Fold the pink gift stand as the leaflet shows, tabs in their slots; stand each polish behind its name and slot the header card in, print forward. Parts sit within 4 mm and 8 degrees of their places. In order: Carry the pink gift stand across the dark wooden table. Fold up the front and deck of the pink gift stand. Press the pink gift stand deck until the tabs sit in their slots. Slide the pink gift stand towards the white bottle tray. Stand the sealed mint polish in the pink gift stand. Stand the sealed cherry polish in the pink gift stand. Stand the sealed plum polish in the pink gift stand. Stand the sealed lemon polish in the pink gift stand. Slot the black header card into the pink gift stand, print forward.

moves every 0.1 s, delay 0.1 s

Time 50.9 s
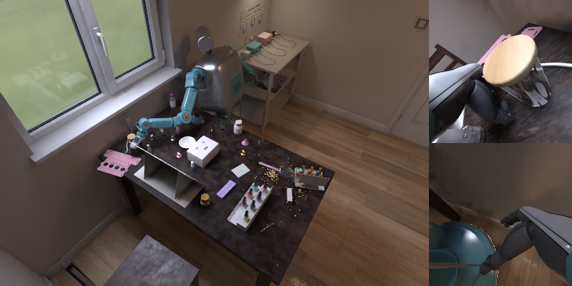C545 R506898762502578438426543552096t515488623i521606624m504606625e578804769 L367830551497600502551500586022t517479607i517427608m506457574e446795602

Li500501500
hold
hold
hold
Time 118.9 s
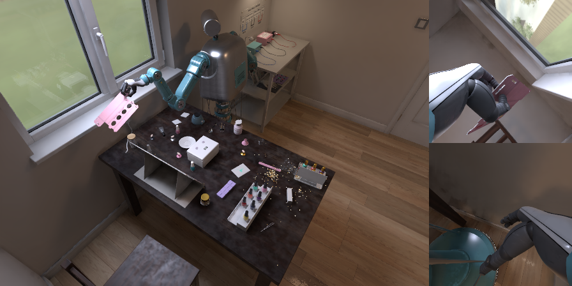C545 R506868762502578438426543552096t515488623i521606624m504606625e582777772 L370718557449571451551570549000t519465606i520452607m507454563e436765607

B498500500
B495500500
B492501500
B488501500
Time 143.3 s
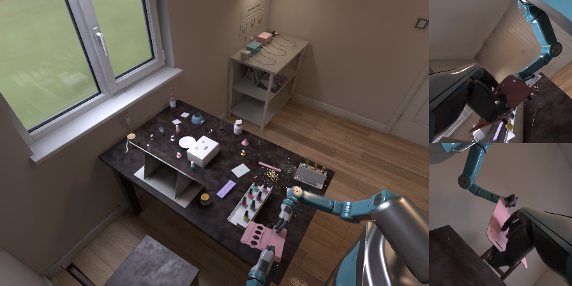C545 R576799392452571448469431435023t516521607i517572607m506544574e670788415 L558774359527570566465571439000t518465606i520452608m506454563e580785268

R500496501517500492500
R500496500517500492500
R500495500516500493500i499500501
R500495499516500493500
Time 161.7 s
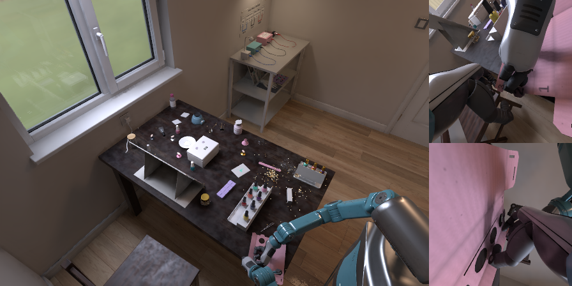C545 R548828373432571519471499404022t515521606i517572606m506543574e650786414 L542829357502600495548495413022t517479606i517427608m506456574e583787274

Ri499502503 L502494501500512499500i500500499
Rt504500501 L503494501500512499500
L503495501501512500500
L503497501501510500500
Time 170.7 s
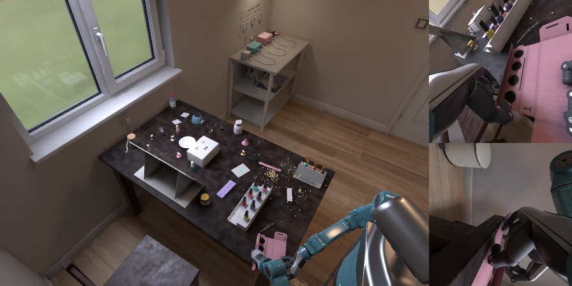C545 R578828361425563521473500404023t516521606i516574608m506543574e681790409 L553823363502600496550495414022t517479606i517428608m506456574e584788276

L507507498
L506508498
Ri500500501 L505508499
L504507499
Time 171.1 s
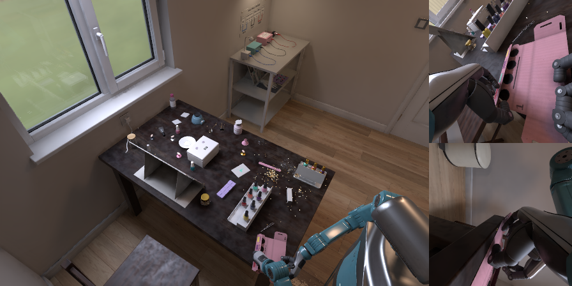C545 R578828361425563521473500404023t516521606i516573608m506543574e681790409 L556825362502600496550495414022t517479606i517428608m506456574e586789275

L503507499
Ri500499500 L502507499
L501507500
L500506500i500499500
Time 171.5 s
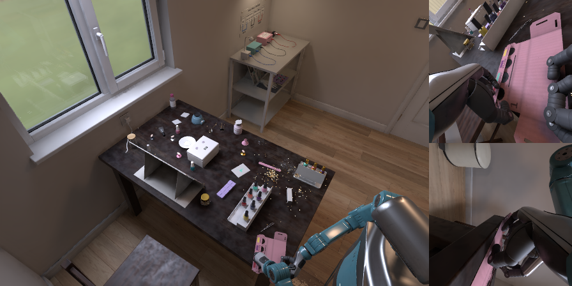C545 R578828361425563521473500404023t516521606i516573608m506543574e681790409 L557828362502600496550495414021t517479606i517429607m506456574e588789274

Rt509499502 L500505500i500499501
L499503500
L497496501i499498502
Ri501499499 L492490502i499497502
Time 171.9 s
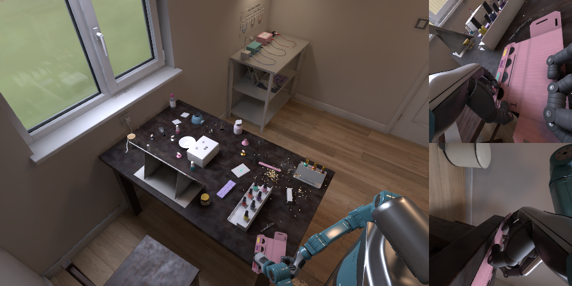C545 R578828361425563521473500404023t516521606i516573608m506543574e681790409 L557828362502600496550496414021t517479606i517429607m506456574e588789274

L486488504
L482492503
L480498497
Ri500498500 L480504491
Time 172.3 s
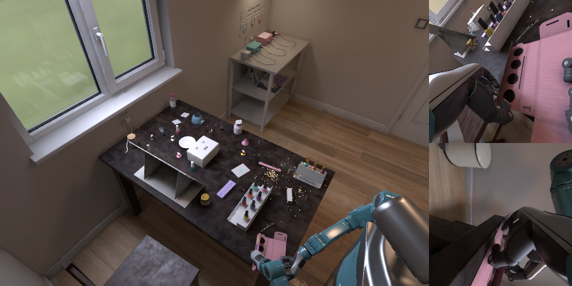C545 R578828361425563521473500404023t516521606i517573607m506543574e681790409 L551824363502600496550495414023t517479606i516427608m506456574e585788276

L484510486i500501499
L491514485
Rt510500502 L496511490
hold
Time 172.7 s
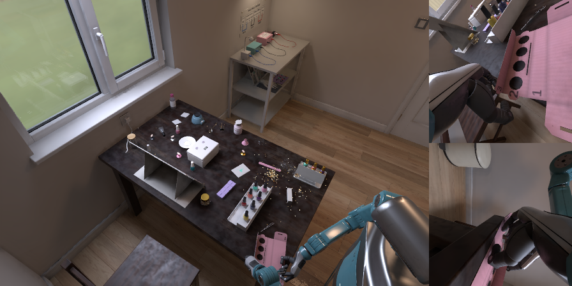C545 R578828361425563521473500404022t516521606i517572607m506543574e681790409 L545829357502600496550495414022t517479606i517427607m506456574e583787272

hold
Ri500499500
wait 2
L500501501
hold
Rt510501502
hold
Rt510501501i500499500
Ri501500500
Ri501500500
Ri500500501
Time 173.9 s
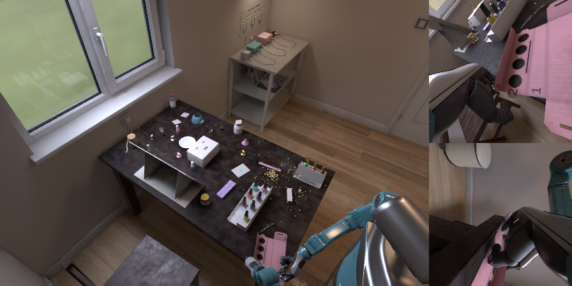C545 R578828361425563521473500404022t517521606i517573607m506543574e681790409 L545829357502600496550495414022t517479606i517427607m506456574e583787271

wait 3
L501505498
L504508496
L505507496
L505502498
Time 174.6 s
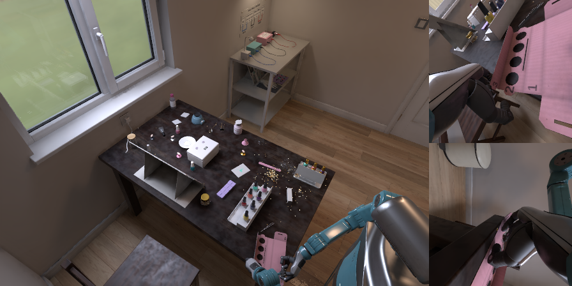C545 R578828361425563521474500404022t517521606i517572608m506543574e681790409 L547831356502600496550495414022t517479606i517427607m506456574e584787270

L505494499
L504487499
L504485499
L505484499
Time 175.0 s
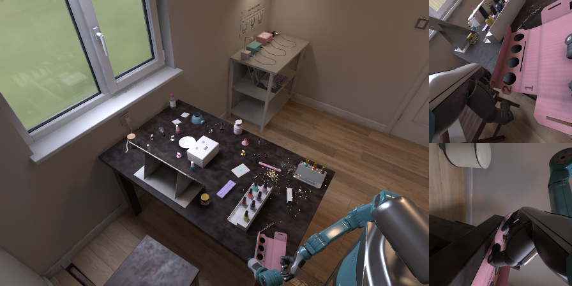C545 R578828361425563521474500404022t517521606i517572608m506543574e681790409 L549828355502600496550495414022t517479606i517427607m506456574e585788269

L507482498
L510481498
L513482497
L516483496i500501500
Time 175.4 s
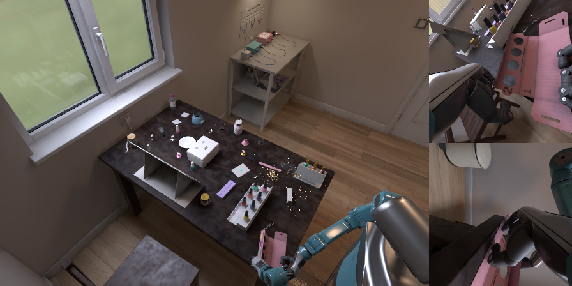C545 R578828361425563521474500404022t517521606i517572608m506543574e681790409 L552820354502600496550496414022t517479606i517427607m506456574e585787268

Ri500501500 L518486495
L520489495
L521492495
L521495495
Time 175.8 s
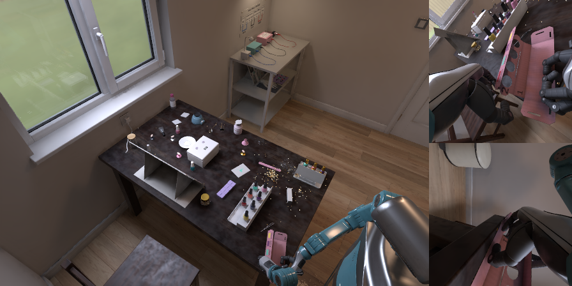C545 R578828361425563521474500404022t517522606i517573607m506543574e681790409 L560814352502600496550496414022t517479606i517427608m506456574e587788267

L520499495
Ri500500501 L519502495
L517504496
L514506497
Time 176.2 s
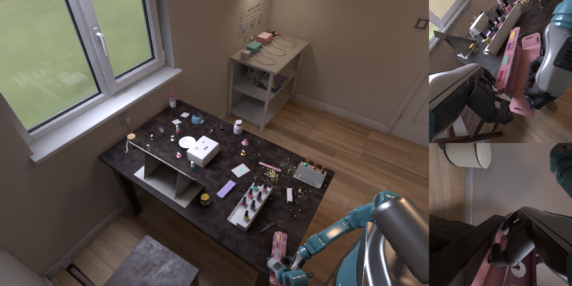C545 R578828361425563521473500404022t517522606i517573607m506543574e681790409 L569813350502600496550496414022t517479606i517427608m506456574e591790264

L511507497
L509508498
L505506499
hold
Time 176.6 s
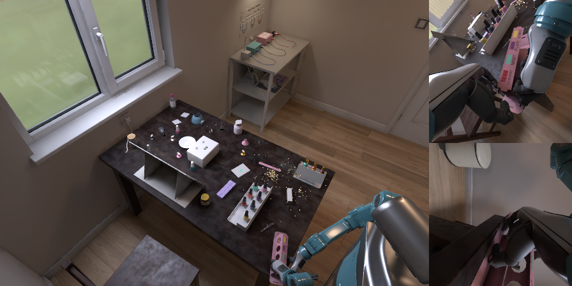C545 R578828361425563521473500404022t517521606i517573607m506543574e681790409 L574816349502600496550495414022t517479606i517428607m506456574e594791262

Ri500500501
hold
Rt509500502 Li500501501
hold
hold
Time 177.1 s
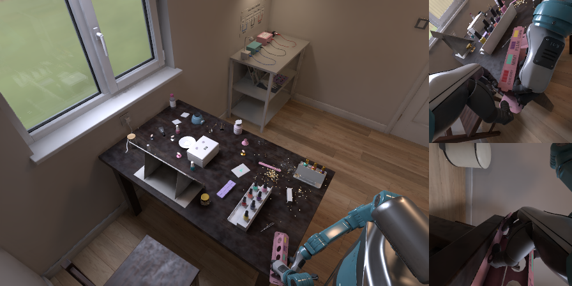C545 R578828361425563521474500404022t517521606i517572607m506543574e681790409 L574816349502600496550495414022t517479606i517428608m506456574e595791262

hold
hold
Li500500499
hold
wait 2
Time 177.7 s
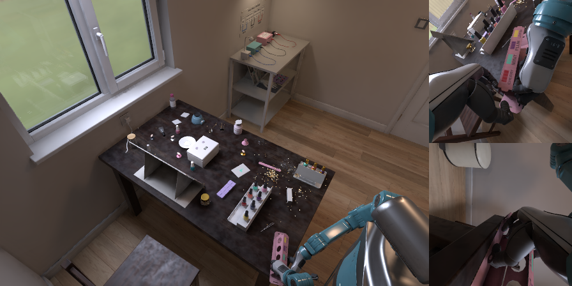C545 R578828361425563521473500404022t517521606i517572608m506543574e681790409 L574816349502600496550495414022t517479606i517428608m506456574e595791262

hold
L499500501499500500500
L497498501498500499500t500494500
Ri500501501 L495495502496500498500t501492500
L495493503494500496500t500497499i501504499m500500499
